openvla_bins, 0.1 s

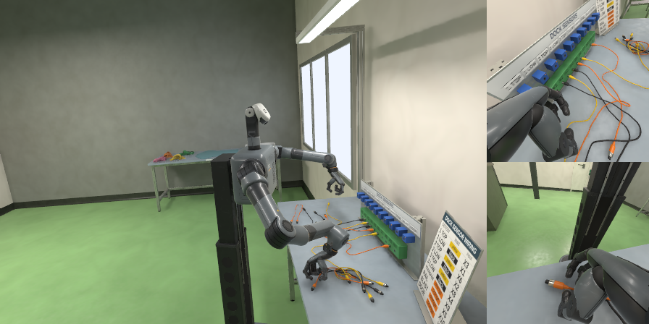R 320 522 1335, -4 97 -23, -75 12 65, 12, tips 17 26 108, 26 66 109, 6 44 75, -13 41 67. L 565 200 1906, -33 93 15, -79 -35 50, 12, tips 17 -27 108, 26 -66 108, 6 -44 75, -13 -40 66. Base. Camera 849, -9 -97 -22

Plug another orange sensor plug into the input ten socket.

127 135 127 128 129 128 32 128 128 128 128 128 128 128 128 128 128 128 128 128 128 128 128 128 128 32 128 128 128 128 128 128 128 128 128 128 128 128 128 128 128
